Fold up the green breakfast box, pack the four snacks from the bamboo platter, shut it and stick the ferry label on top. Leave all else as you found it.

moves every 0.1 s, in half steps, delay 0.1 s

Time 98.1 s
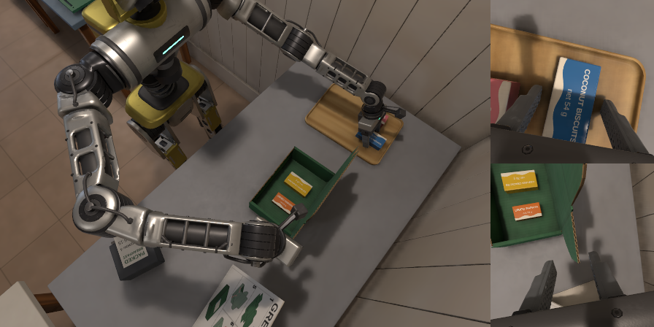C568 R526674270536593511576477439042e435627278 L619729370532591475438500422075e541664419

L500500500500500500468
L500500502
hold
hold
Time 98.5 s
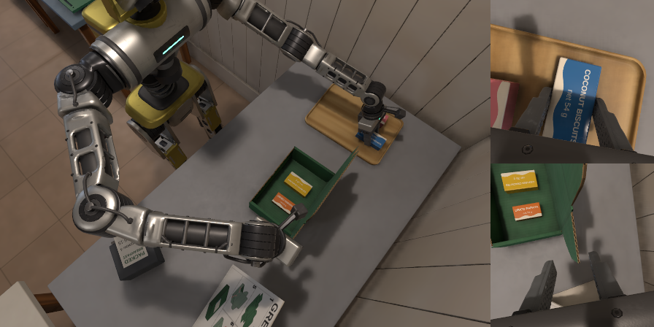C568 R526674270536593511576478439042e435627278 L619729370532591475438500422049e541664419

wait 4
L502500500
hold
hold
hold
L492458499
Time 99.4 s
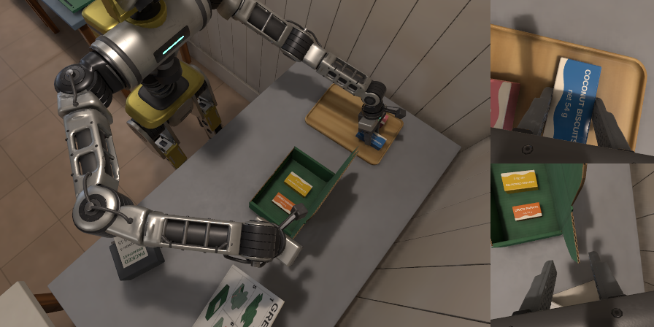C568 R526674270536593511576478439042e435627278 L620729370532591475438500422048e541664419

L480420497
L450424494
L419452489e488532567
L401470487
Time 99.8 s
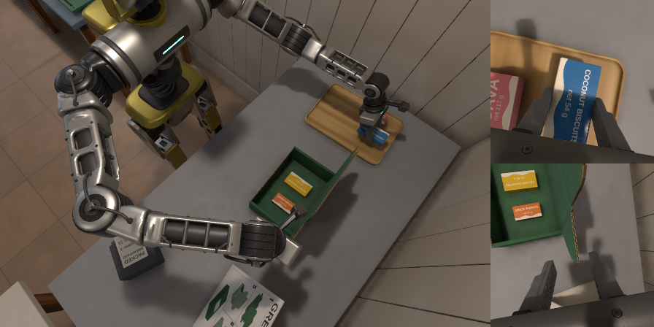C568 R526674270536593511576478439042e435627278 L612716369532591475438501421048e540669432

L395474486
L395474486
L395476484
L396478480
